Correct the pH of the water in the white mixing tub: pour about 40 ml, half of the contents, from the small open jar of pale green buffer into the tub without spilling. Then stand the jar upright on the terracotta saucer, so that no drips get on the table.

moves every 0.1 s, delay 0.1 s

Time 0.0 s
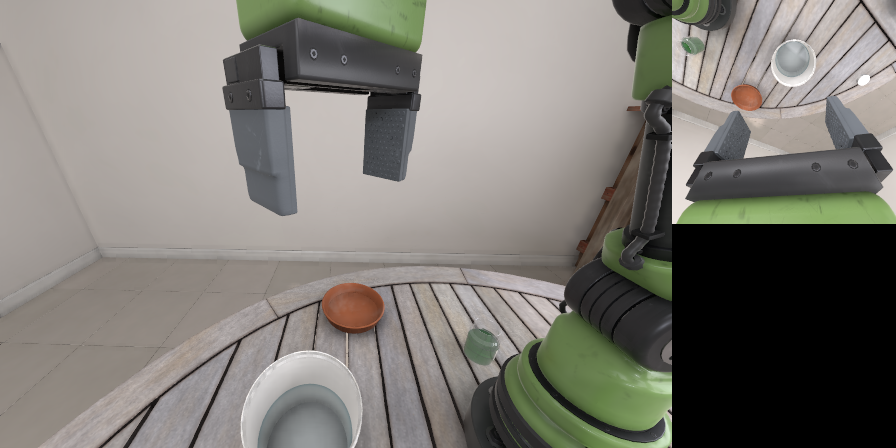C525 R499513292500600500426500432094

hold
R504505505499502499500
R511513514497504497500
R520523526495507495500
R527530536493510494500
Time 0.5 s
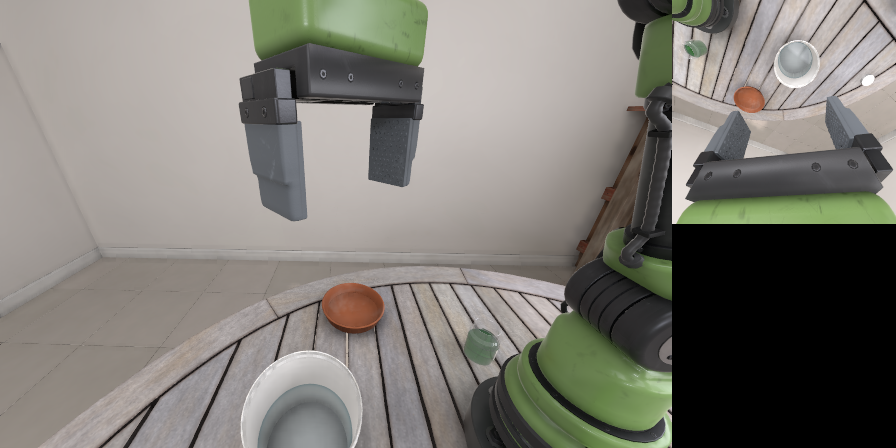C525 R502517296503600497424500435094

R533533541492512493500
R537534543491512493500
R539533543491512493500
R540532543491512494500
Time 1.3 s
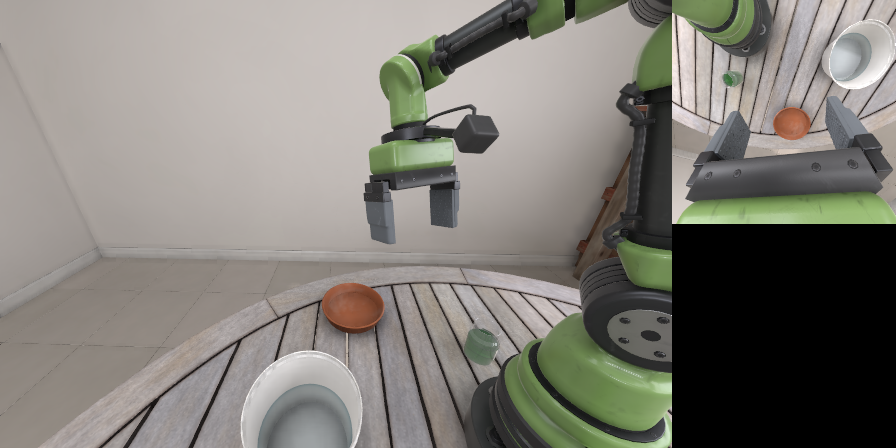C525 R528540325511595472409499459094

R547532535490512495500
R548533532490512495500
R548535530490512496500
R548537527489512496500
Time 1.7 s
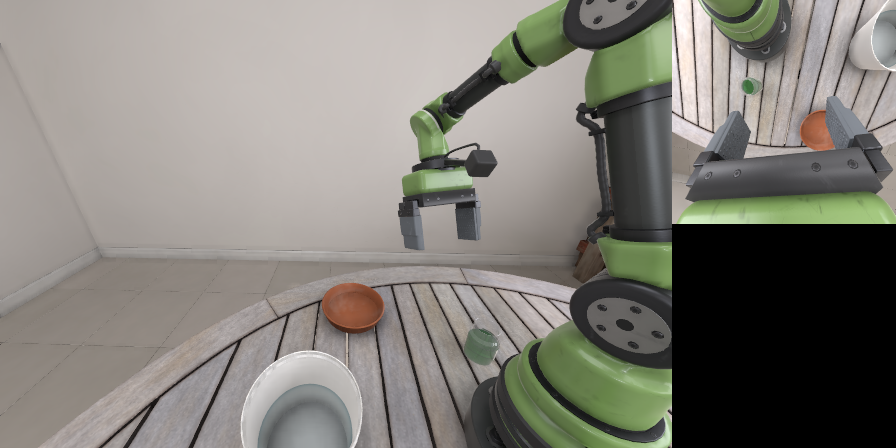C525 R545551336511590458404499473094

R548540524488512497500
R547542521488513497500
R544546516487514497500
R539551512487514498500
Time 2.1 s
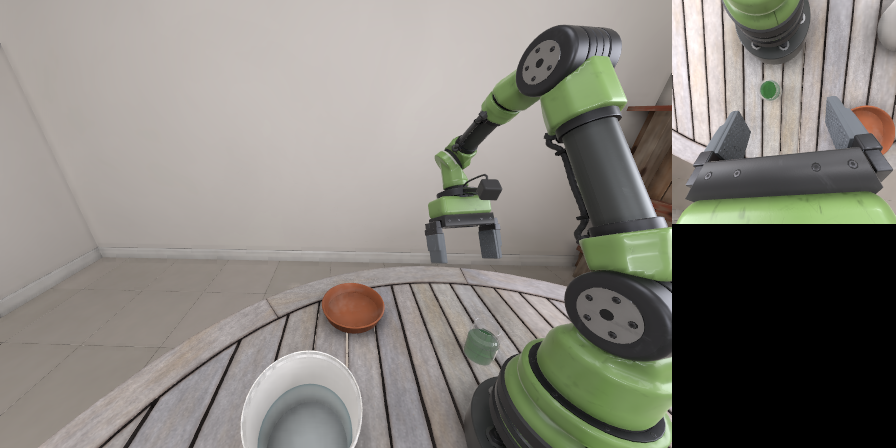C525 R561565344505583444401499489094

R531552506487514498500
R521550501489512499500
R512542498491510499500
R505532496494507500500
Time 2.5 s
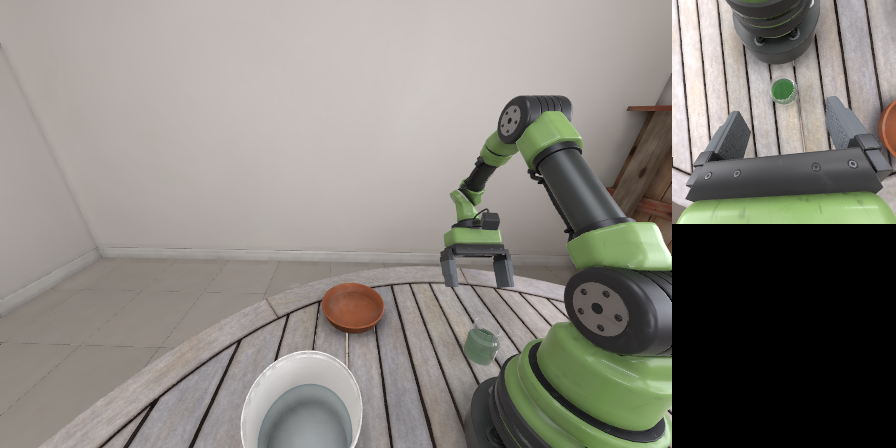C525 R570583344496573432400500505094

R502520497496504500500
hold
R500503500
hold
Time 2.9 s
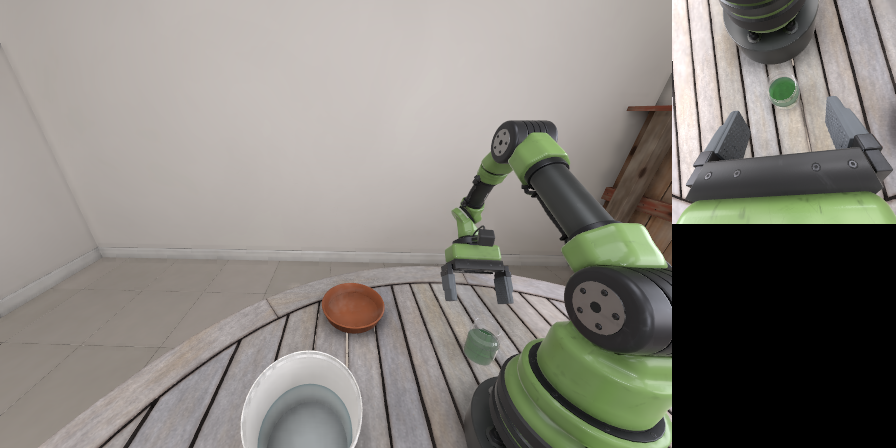C525 R570588344494571429400500509094

hold
R500509494496500500500
R500519488492500501500
R499530479488500501500
R498534474488500501500
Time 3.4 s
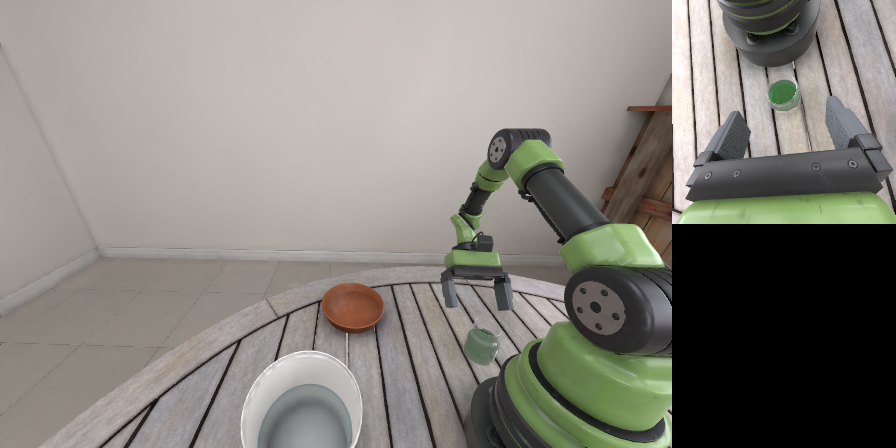C525 R570593340493565424400500509094

R498531473490500501500
R499524477494500501500
R499515484
R499509489
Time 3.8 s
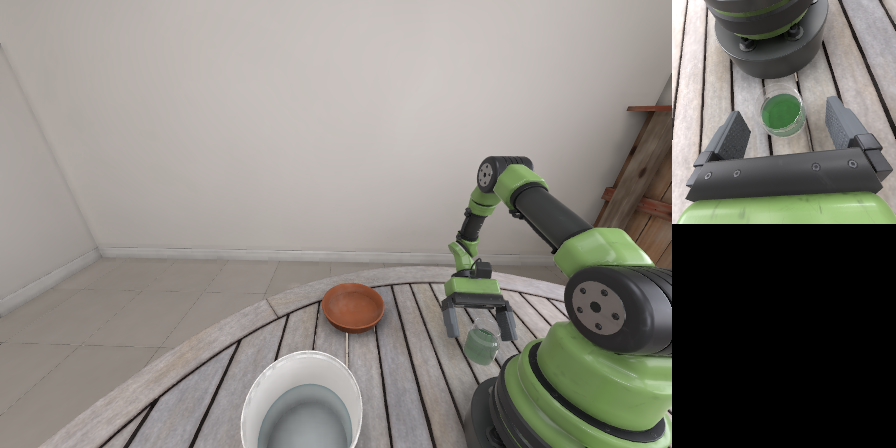C525 R569602332493557418400500509094

hold
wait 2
R500500500
hold
R500500500500500500460
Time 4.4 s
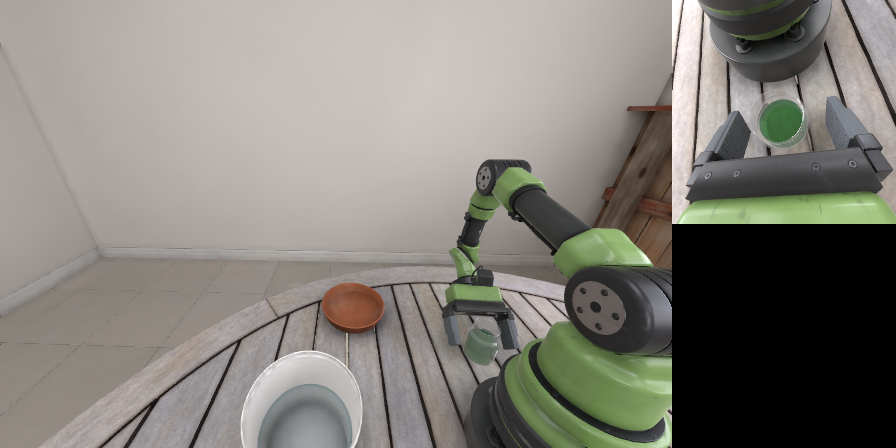C525 R569603330493558419400500509094

R500500500500500500460
R500500500500500500460
R500500500500500500473
hold
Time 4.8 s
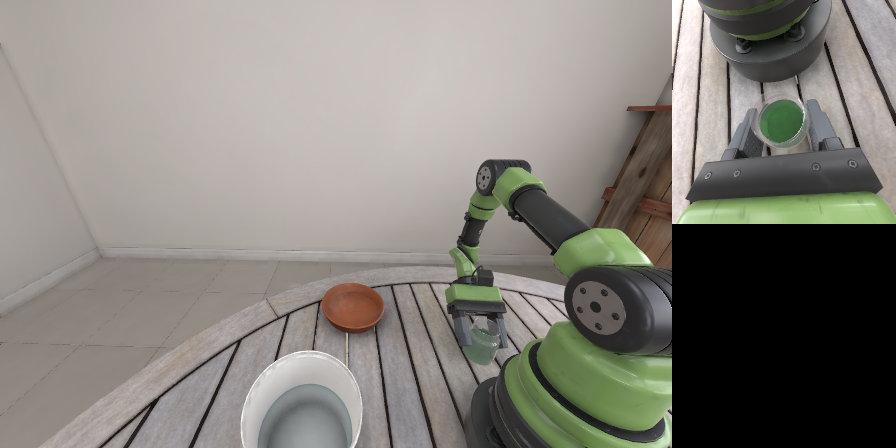C525 R569603330493558419400500509053

hold
R500499500
R500494500
R499486500
R495474499
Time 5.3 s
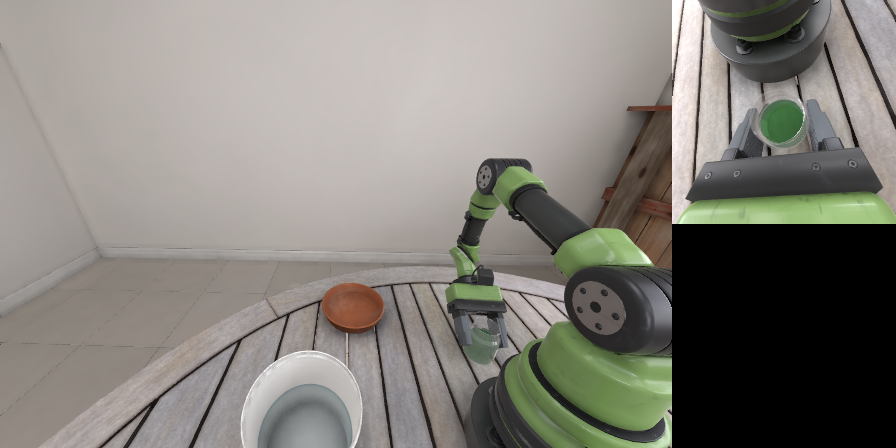C525 R569602330493558419400500509053

R489464497
R479457494
R470453491
R460455488
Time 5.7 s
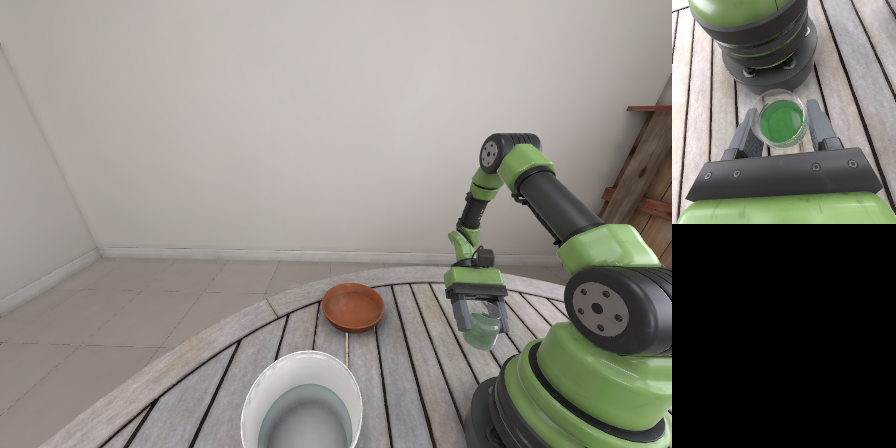C525 R563588329493558419400500508053

R454459485
R449466483500501499500
R446471482502501498500
R444477481506501497500
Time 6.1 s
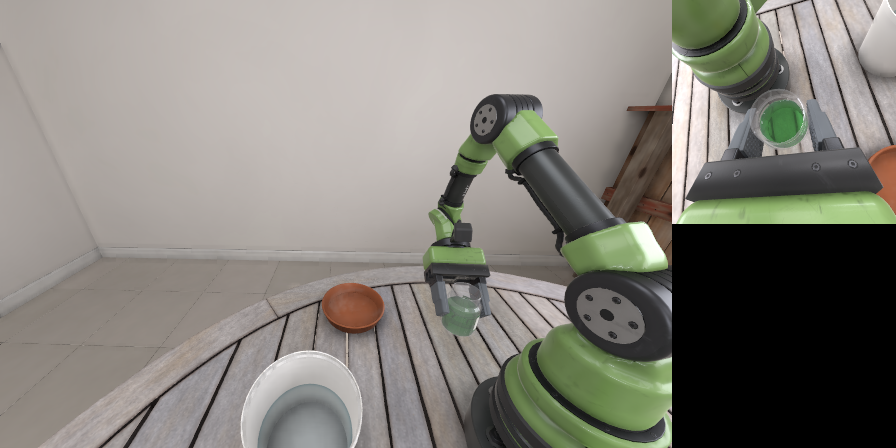C525 R546575324494559420400501508053

R443481480510501495500
R443485479513501494500
R442488478515501493500
R442491477516501492500
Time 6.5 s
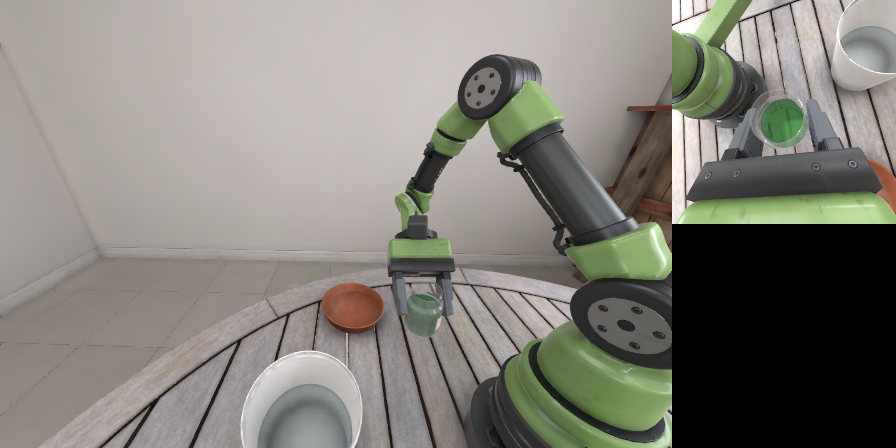C525 R527569316499570429401507509053

R442494477517501492500
R443497476518501491500
R445499476519500491500
R451500478518500492500
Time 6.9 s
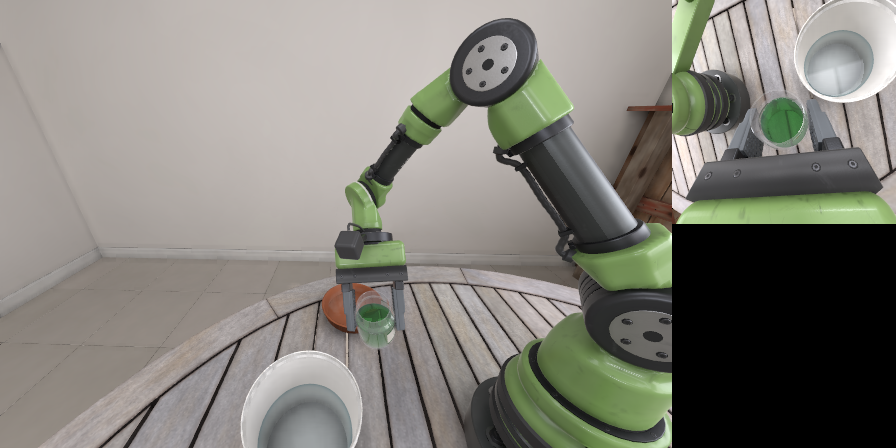C525 R507568308508583445402517511053

R458501481516501493500
R469502486512501495500
R478502490509501497500
R488502494
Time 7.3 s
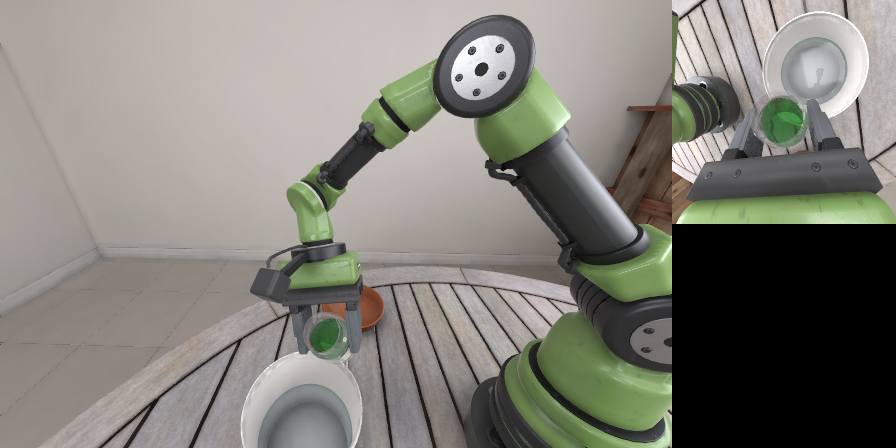C525 R495568303514590460404522515053

hold
hold
hold
hold
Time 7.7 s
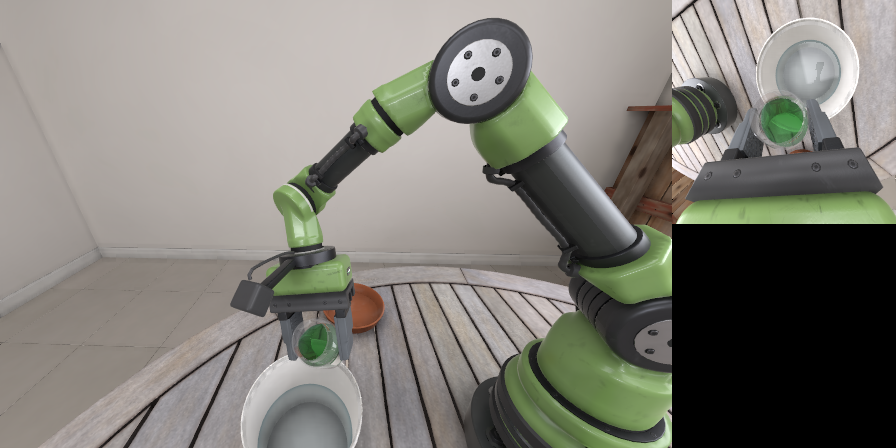C525 R494569302514591461404521516053

hold
R500499500500500499500
hold
hold
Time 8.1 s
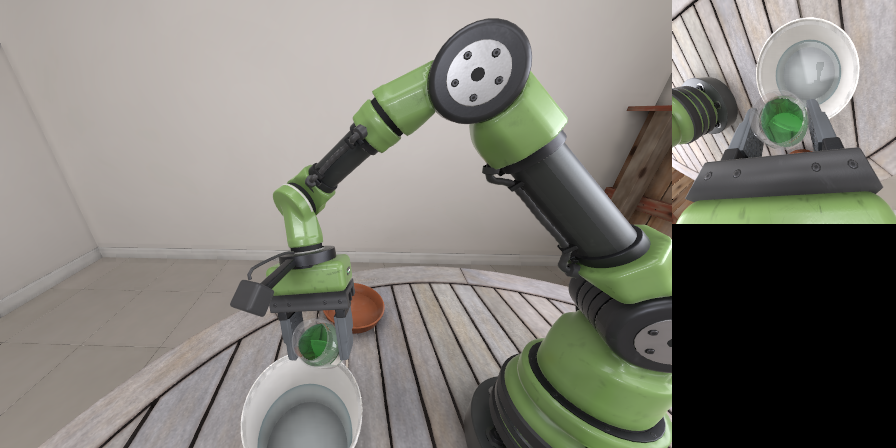C525 R494568302515591461404522516053

hold
hold
hold
hold
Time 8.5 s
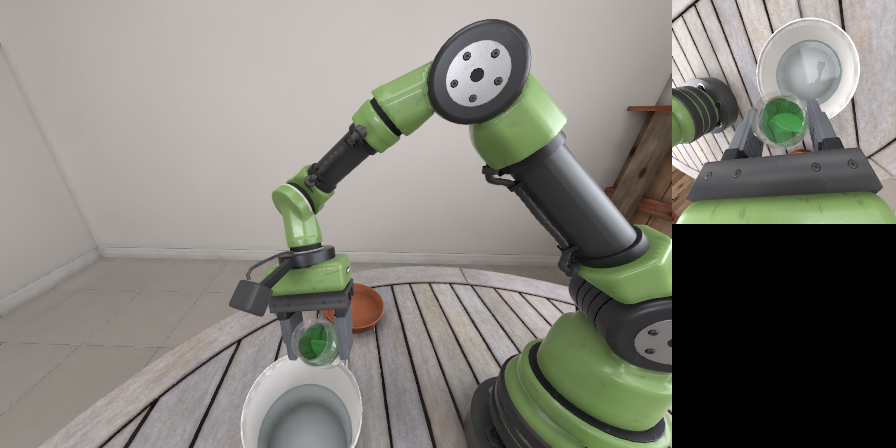C525 R494568302515591461404522516053

hold
hold
R499502500504500498500
R498504500507500496500
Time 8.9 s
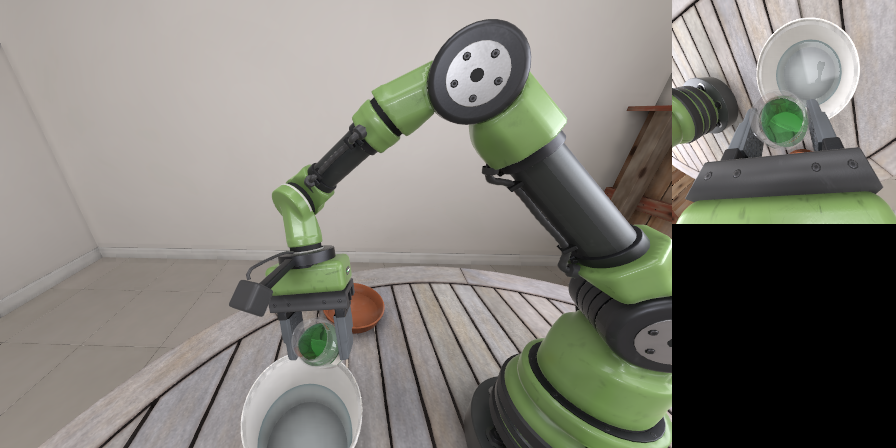C525 R494569302515591462404523516053

R498506499512500494500
R498507498515500493500
R498508498517500492500
R498509497517500492500
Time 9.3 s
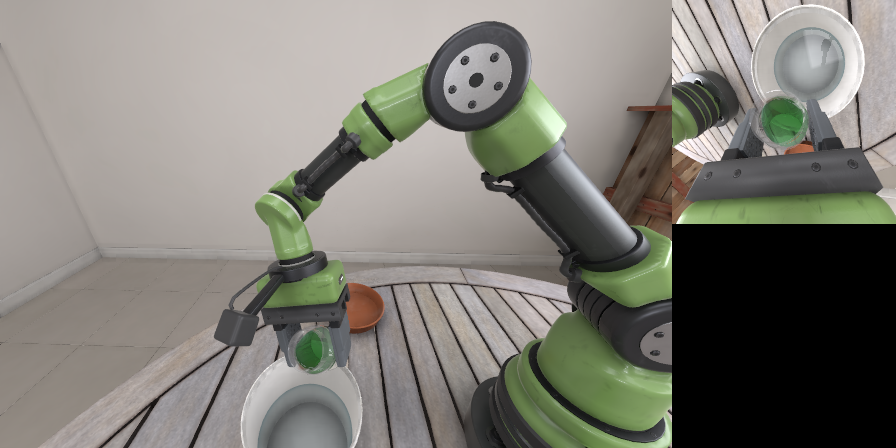C525 R493571301523595477406527520053

R498508497517500492500
R498507497517500492500
R499505498516500492500
R499504499516500492500
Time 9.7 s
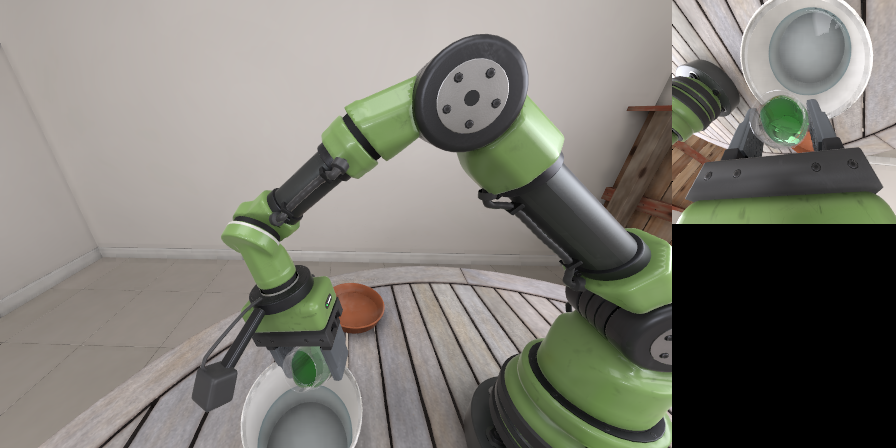C525 R492574300533594497409532526053

R499503500514500493500
R499502499513500493500
R500502499511500494500
R500502499510500495500
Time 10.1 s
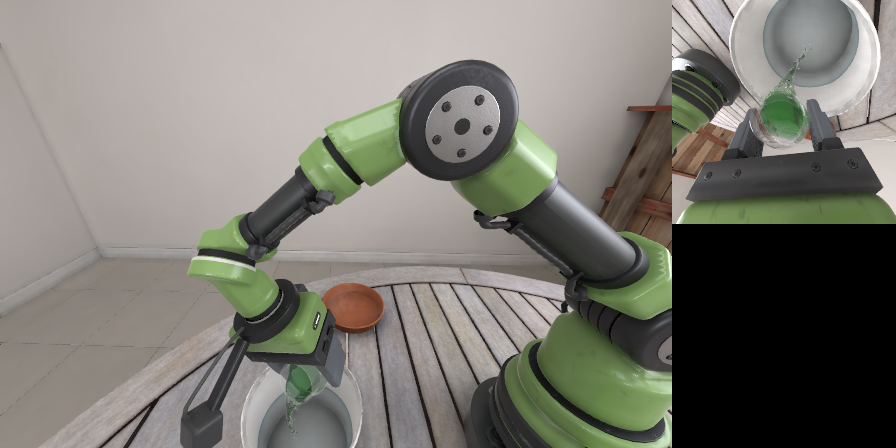C525 R492575300541591512412535532053

R500502500508500496500
R500502500507500496500
R500501500506500497500
R500501500505500497500
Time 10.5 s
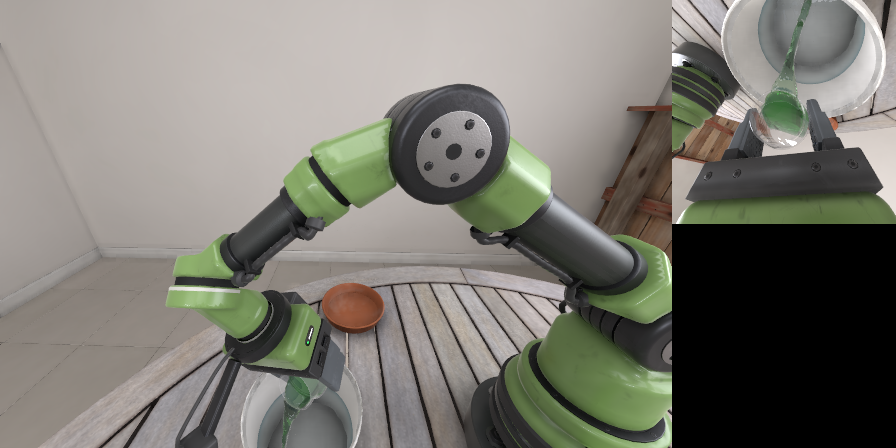C525 R492575300545587520414537535053

hold
R500500500502500499500
R500500500
hold
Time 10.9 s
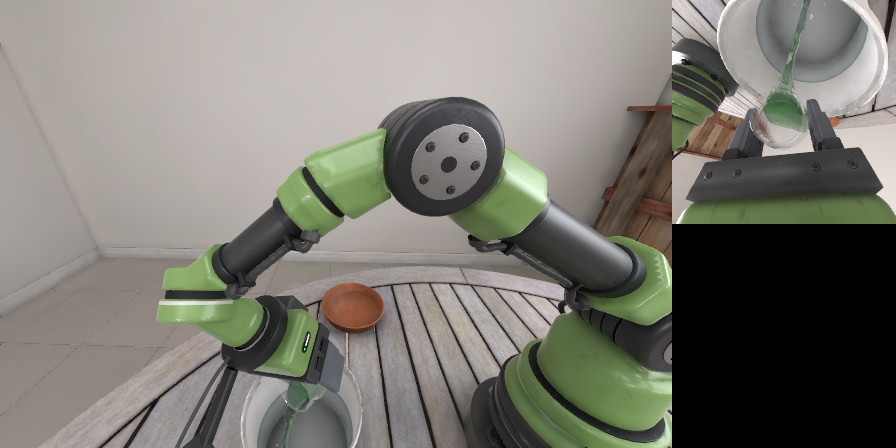C525 R492576300546586523414537536053

R500499500497500502500
R500498500492500504500
R500497501486500507500
R500496501482500509500
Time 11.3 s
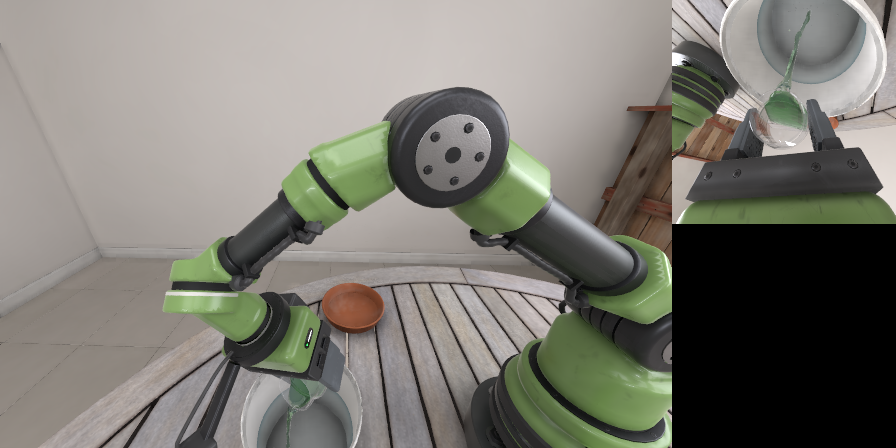C525 R492575300543589516413536533053

R500495501480500510500
R501495501480500510500
R501494502480500510500
R502492503480500510500
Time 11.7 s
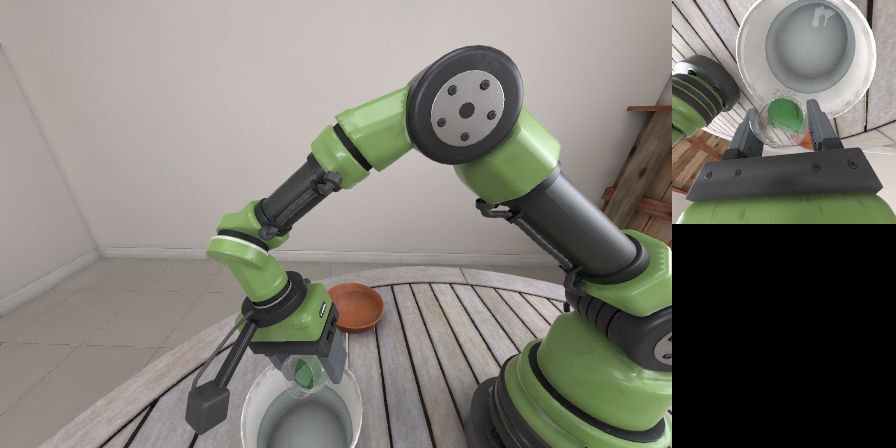C525 R493574301532595494409532525053

R502489504479500511500
R502488504479500511500
R502490504481500510500
R501492503484500508500
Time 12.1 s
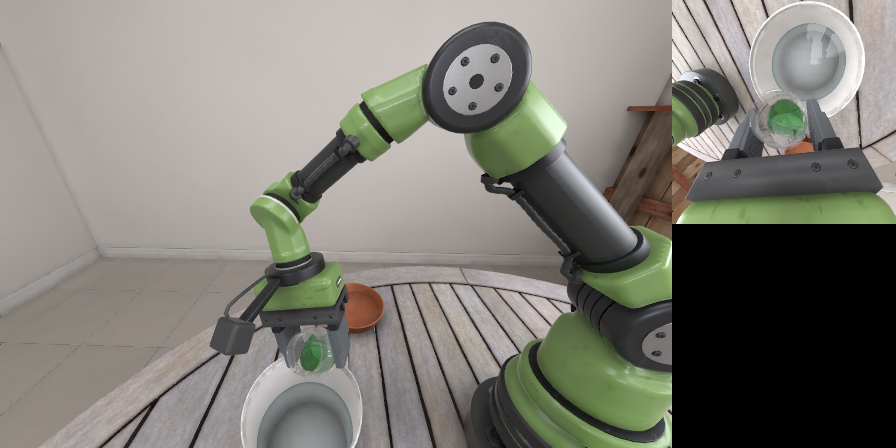C525 R493570302519594470405525518053

R501495502489500505500
R501496501492500503500
R501498501496500502500
hold
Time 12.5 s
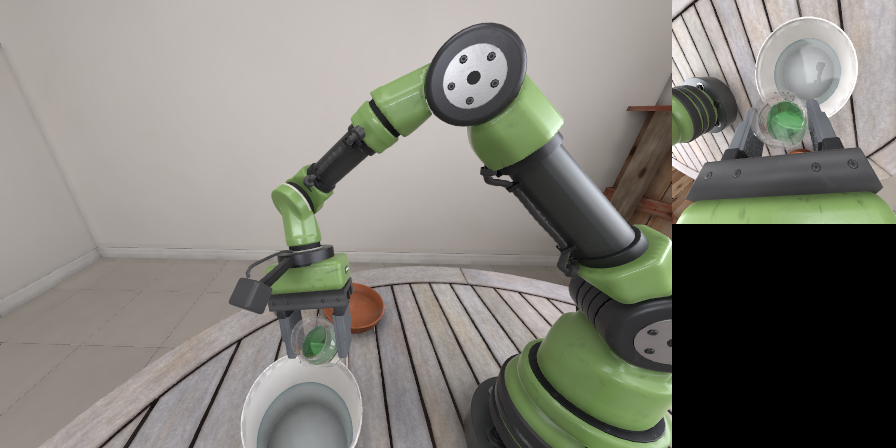C525 R493568303514590460404522515053

R500500500
hold
hold
hold
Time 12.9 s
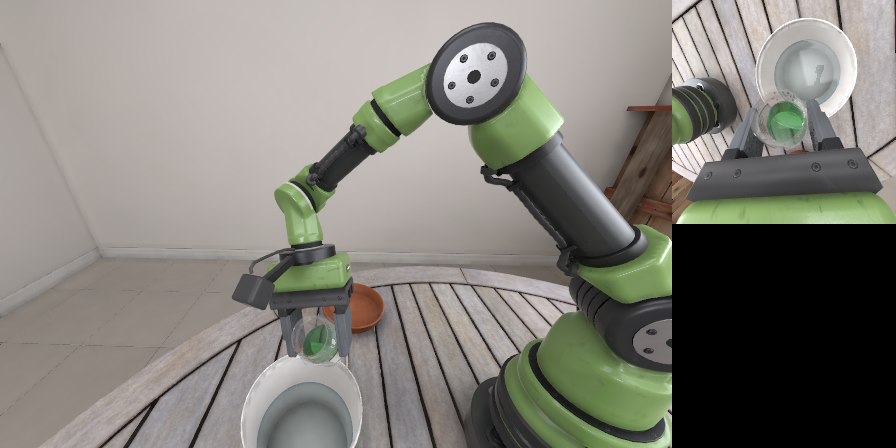C525 R494568303514590459403521515053

R500500501
R501499506497501501500
R503499512494502503500
R506498521490503505500
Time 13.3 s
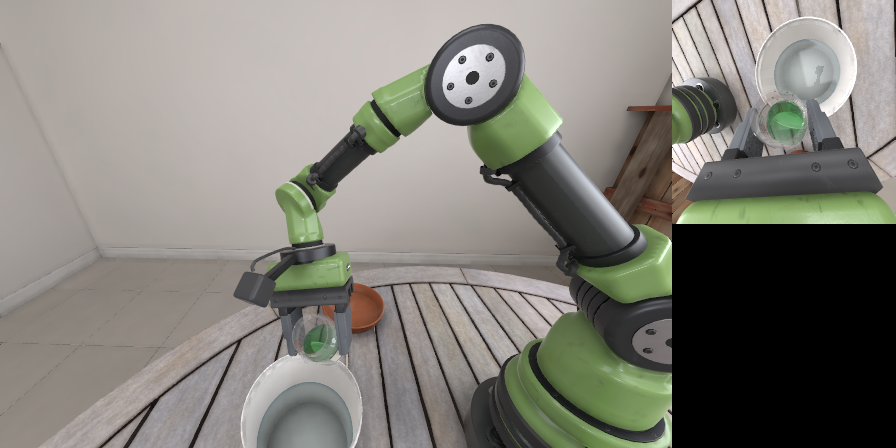C525 R494568304512589457403520515053

R508499528487505507500
R509500535485507509500
R509501539483509510500
R510503542483510511500
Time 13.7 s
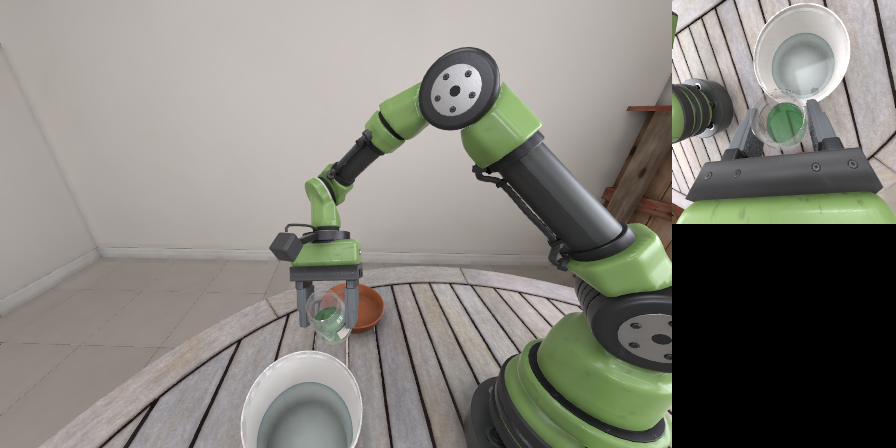C525 R497568315500581441403514520053

R510506544484511511500
R511509545485513512500
R511512546487514512500
R511516547488516511500
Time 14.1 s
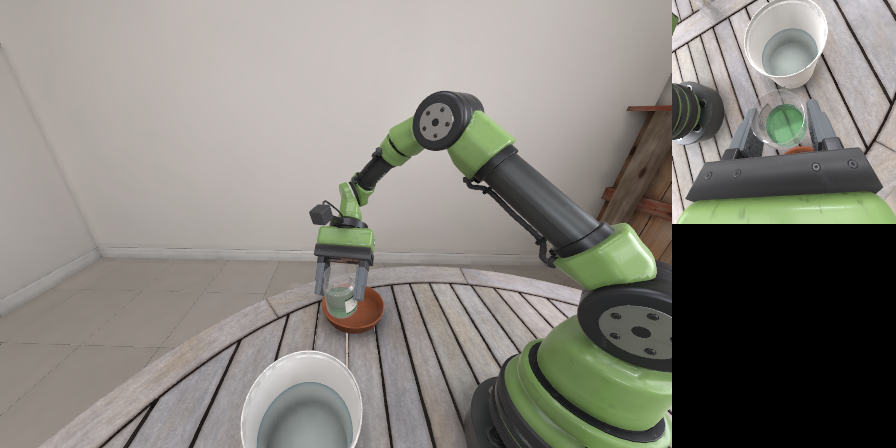C525 R500571331479567429405505532053

R510521549490518510500
R511529551494519506500
R511535551497520503500
R510538544500519500500
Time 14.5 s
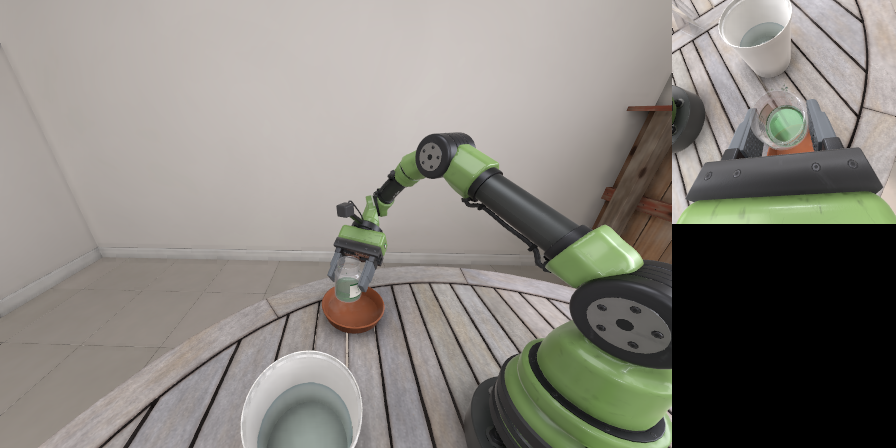C525 R504579348458557430414500552053

R508537535501516500500
R505532524501512499500
R503525515501508500500
R501515507
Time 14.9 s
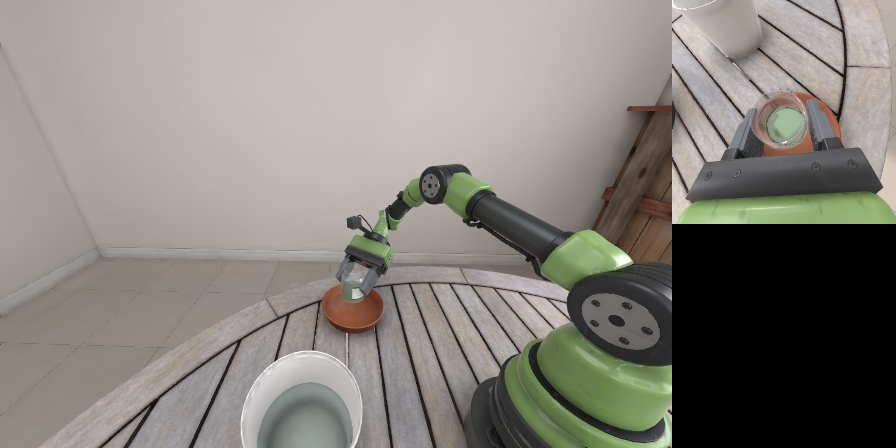C525 R507591358447557437424500565053

hold
R500501501500500499500
hold
hold
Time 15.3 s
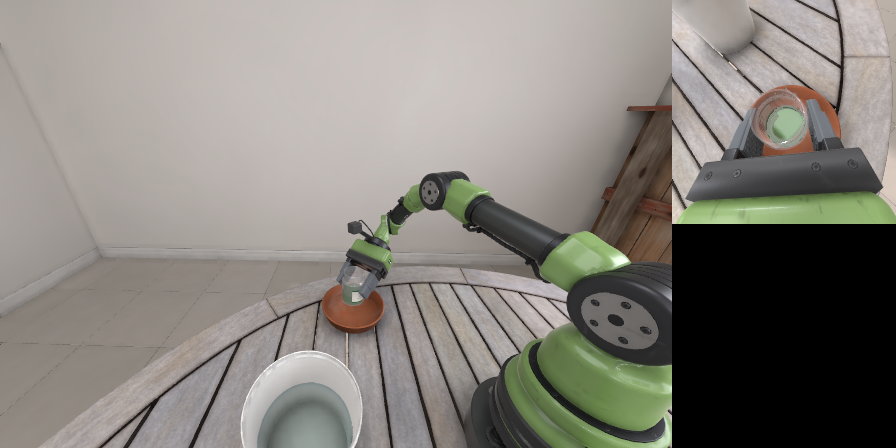C525 R507592359446558438425500566053

hold
R500510500
R500519500
R500524500
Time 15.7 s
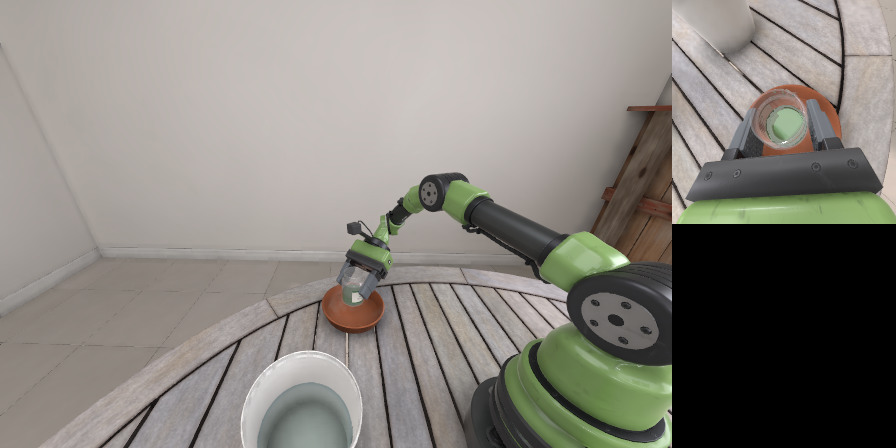C525 R507595359447557438424500566053

R500521500
R500515500
R500509500
hold
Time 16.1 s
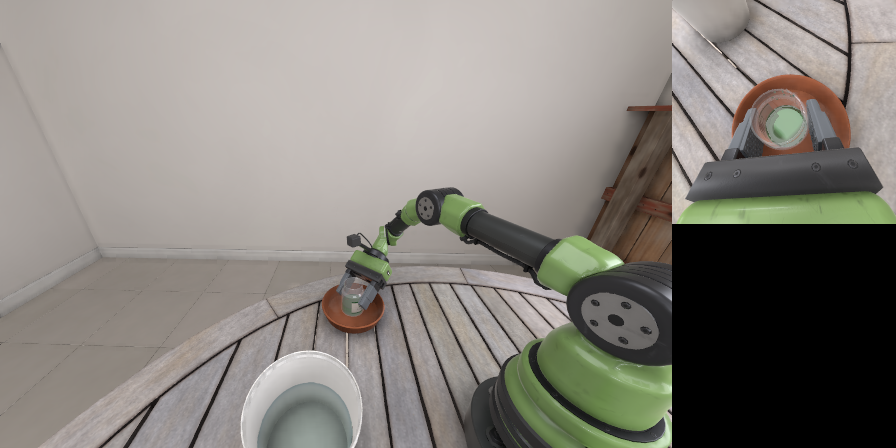C525 R507601359446557438425500566053

R500502500
hold
hold
R500501500500500500529
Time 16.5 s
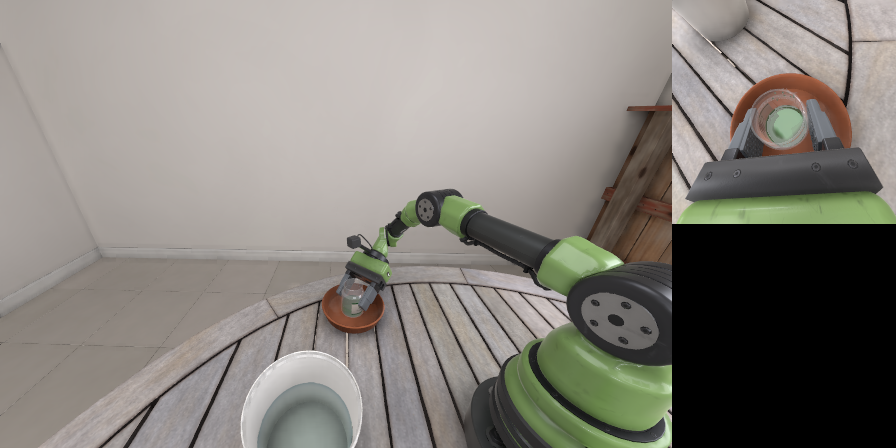C525 R507601359446557438425500566053

hold
hold
hold
R501499501
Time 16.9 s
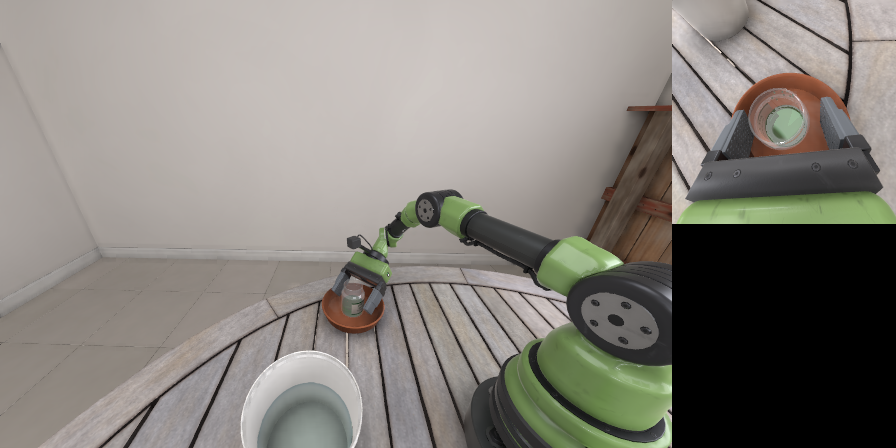C525 R507602359446557438425500566082

R504495505
R509488511501500499500
R515476518503500497500
R519464523506500495500
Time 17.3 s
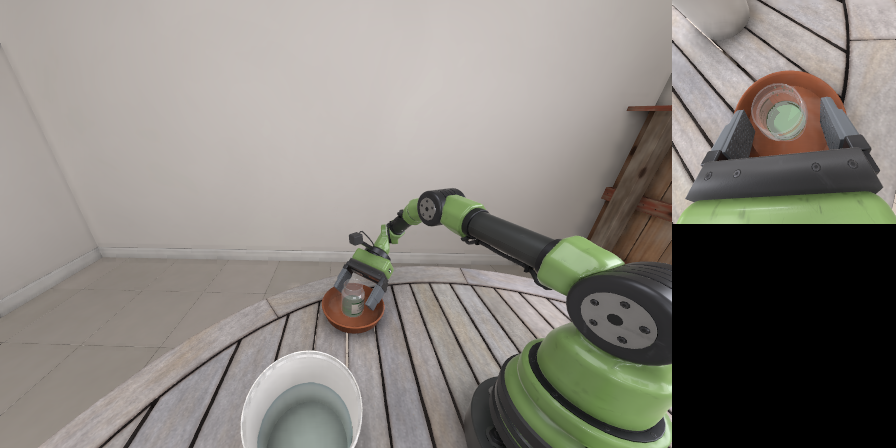C525 R509598362447559439425500566082

R520456523509500492500
R518453521511500490500
R514459515511500490500
R510467511509500492500
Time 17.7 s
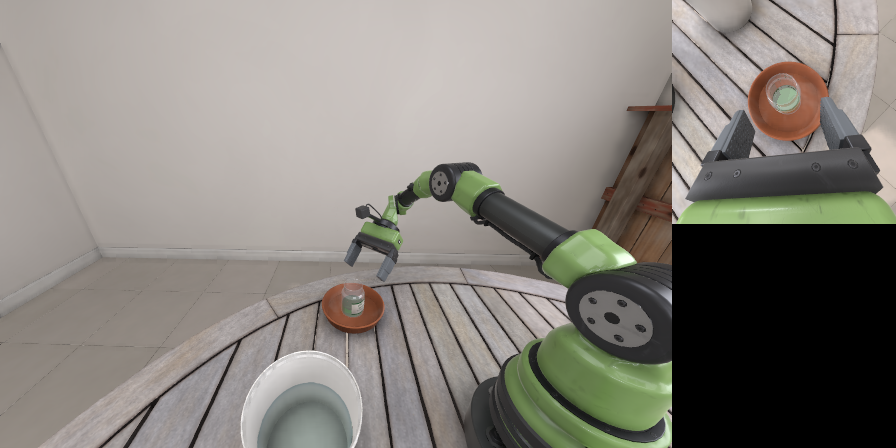C525 R516582370454571447425500566082

R505481506506500495500
hold
hold
hold
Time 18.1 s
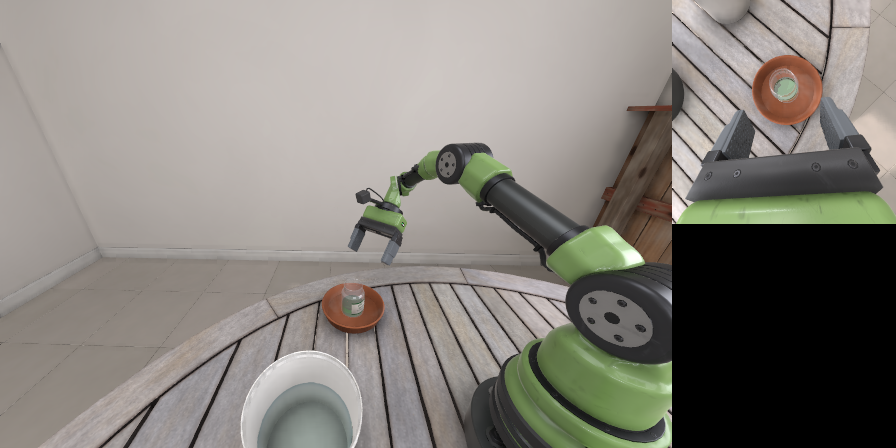C525 R517578371457576451425500566082

hold
hold
hold
hold
